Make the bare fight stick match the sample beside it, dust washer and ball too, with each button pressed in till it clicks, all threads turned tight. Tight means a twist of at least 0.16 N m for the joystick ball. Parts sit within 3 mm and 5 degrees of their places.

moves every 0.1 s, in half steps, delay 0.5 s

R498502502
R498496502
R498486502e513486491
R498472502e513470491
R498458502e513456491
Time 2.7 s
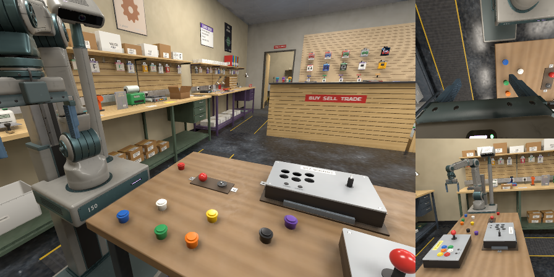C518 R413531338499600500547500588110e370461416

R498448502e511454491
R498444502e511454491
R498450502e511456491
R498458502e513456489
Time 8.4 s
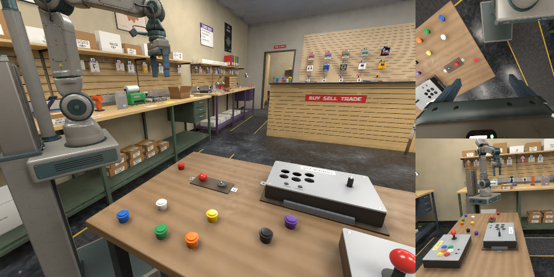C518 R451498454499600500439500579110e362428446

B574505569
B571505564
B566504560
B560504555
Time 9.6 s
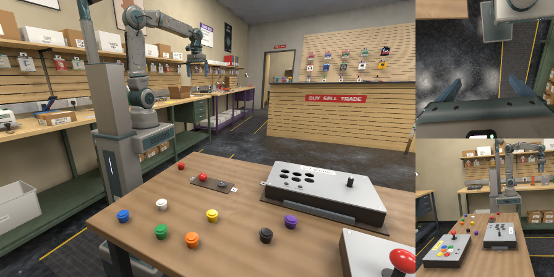C518 R481497565499600499408500539110e407428514

hold
hold
hold
hold
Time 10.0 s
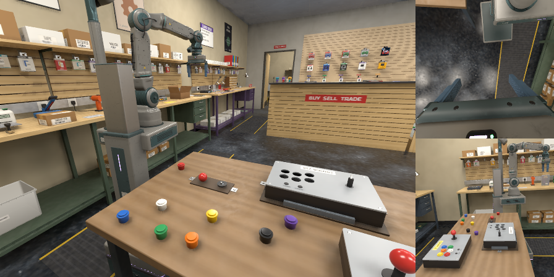C518 R481497576500600499406500535110e409428523

hold
hold
R498502502 B500500499
B501500497
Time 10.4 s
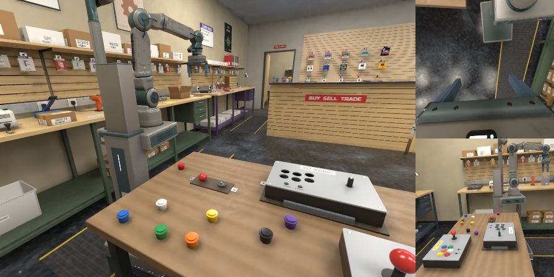C518 R481497575500600499406500535110e409428522

B504500493
B507500488
B509500482
B512500476
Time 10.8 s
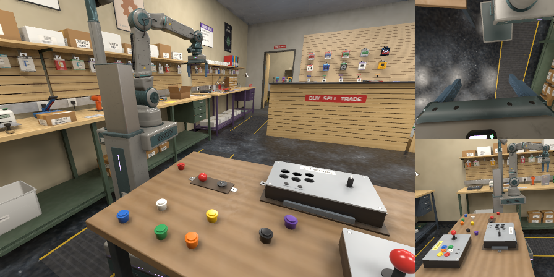C518 R481497575500600499406500535110e409428523

B514500472
B517499468
R508506506 B520499463
B523499458
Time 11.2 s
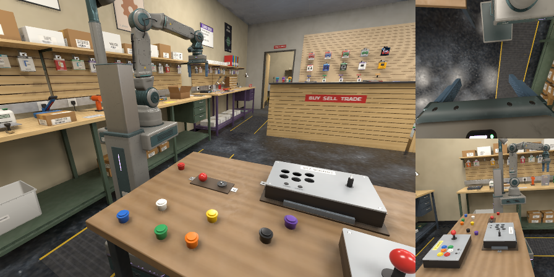C518 R482497575500600499407500537110e410428524

B525499450
B527498447
B529498444
B532498441
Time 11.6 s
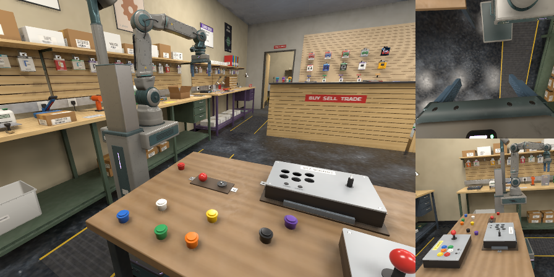C518 R488497575500600499410500543110e414428530

R504504500 B534497438
B536497434
B538497430
B540496430
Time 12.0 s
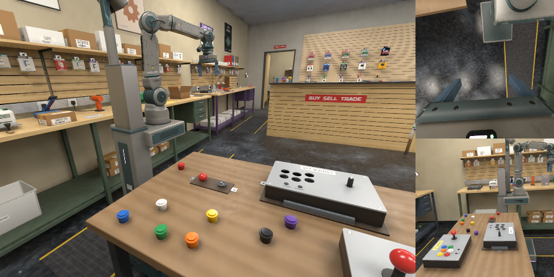C518 R500497573500600499416500554110e418428535

B542496426
B543496424
B545496423
B546495420
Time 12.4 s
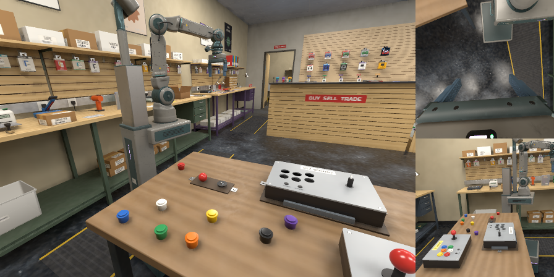C518 R515497569499600499426500568110e428428544

B548495419
B549495417
B550495417
B551495414
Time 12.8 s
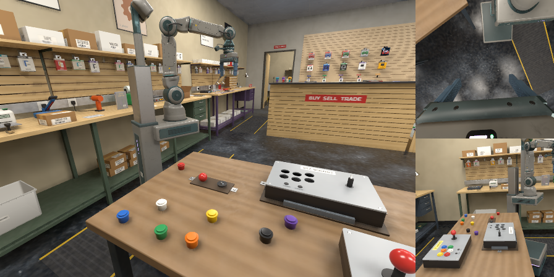C518 R532497558499600499442500581110e441428553

B551495412
B552495411
B552494409
B554494409
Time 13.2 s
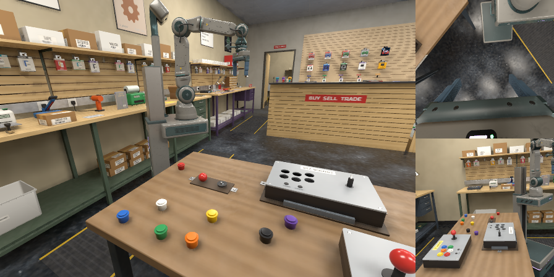C518 R548497544499600500463500593110e458428559

B554494408
B554494410
R496500498 B553494409
B554494410
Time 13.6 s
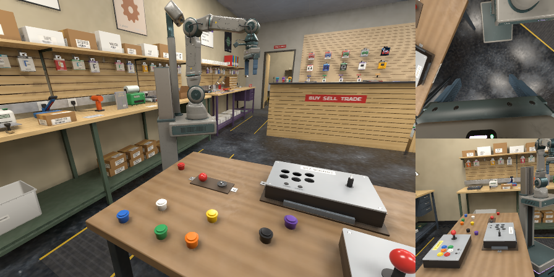C518 R559497523500600500487500599110e479428562

B553494410
B553495412
B552495413
B552495415
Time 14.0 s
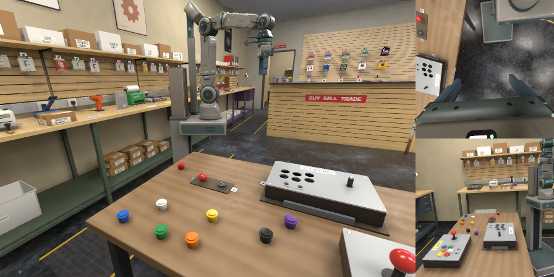C518 R568497500499600500514500599110e501428558

B551495414
B550495418
B549496420
B548496422
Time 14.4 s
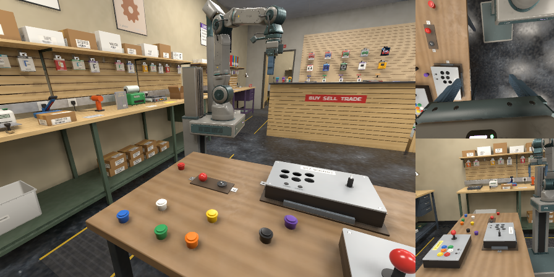C518 R570497475499600500540500592110e520428550

B547496423
B546496424
B544497428
B542497431
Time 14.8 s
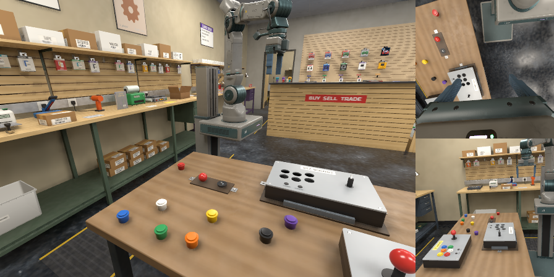C518 R565497452499600501562500579110e536428537

B541497433
B539497435
R500500500 B537498440
B535498444
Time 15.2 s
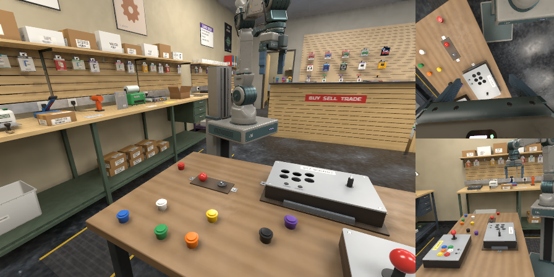C518 R556498433499600501578500562110e547428521

B534498447
B532498449
B529499453
B526499458
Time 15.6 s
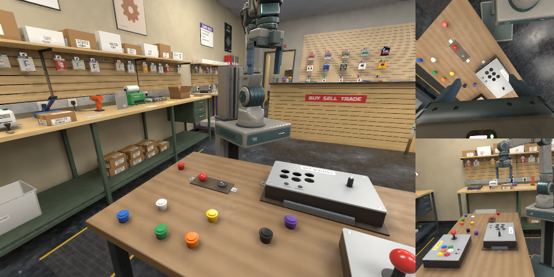C518 R544498418500600501589500545110e553428506

B524499462
R502500500 B522499464
B520499468
B518500472
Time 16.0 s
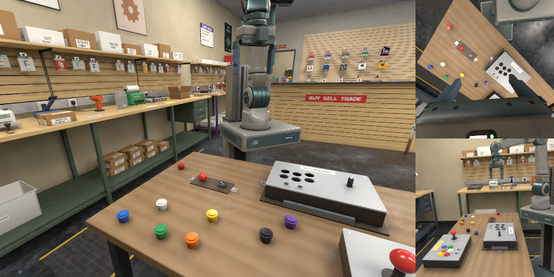C518 R533498408500600501595500530110e556428493

B515500476
B512500480
B509500482
B507500486
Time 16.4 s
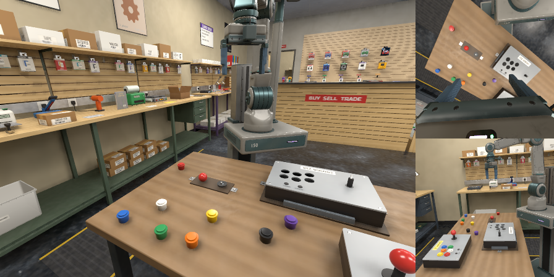C518 R524498402500600501598500519110e557428483

B505500490
hold
hold
hold
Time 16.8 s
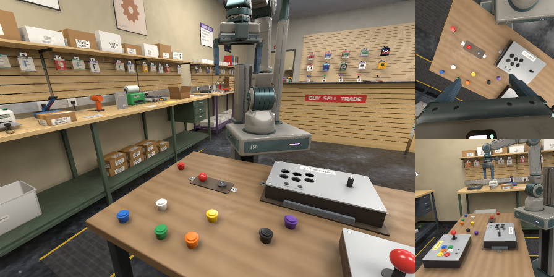C518 R519498398500600501599500513110e557428477

R492510496500502500460 B500500500
R482522493500504500460
R465540486500508500460
R451550481500510500470
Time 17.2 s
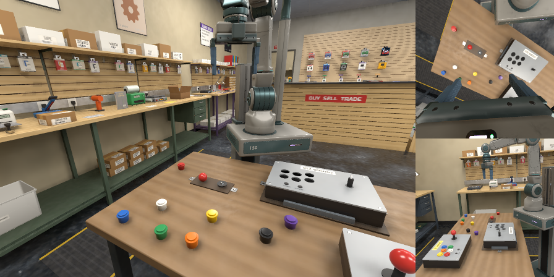C518 R517498397500600501599500511110e557428475

R434564474500512500500
R424574469500514500500
R418580467500516500500
R416582467498518502500
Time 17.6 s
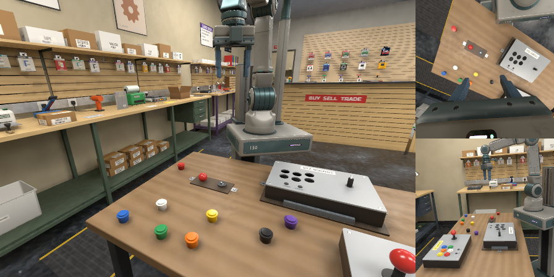C518 R515500397500600501600500509056e557428473

R414580465498518502500
R414580467498516502500
R414578465498516500500
R414578465498516500500
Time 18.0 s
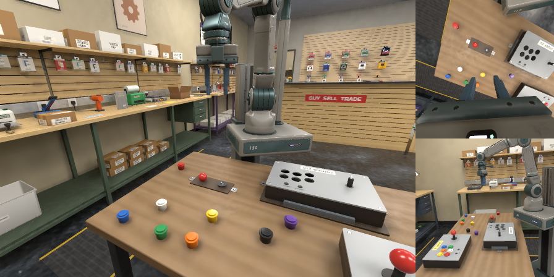C518 R502514391501600501600499500040e555430459

R414578465500516502500
R416580467500516502500
R416580465498516500500
R416578465498518500500
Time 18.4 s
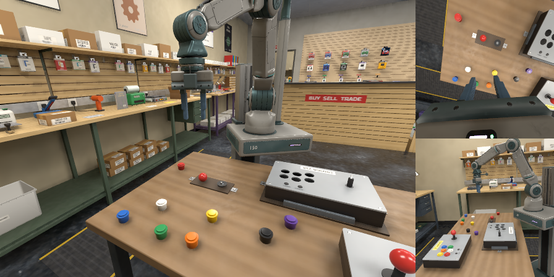C518 R485530384500600501599500488040e548436439

R416580465498518500500
R418580465498516502500
R418582467498516502500
R418580467498516502500
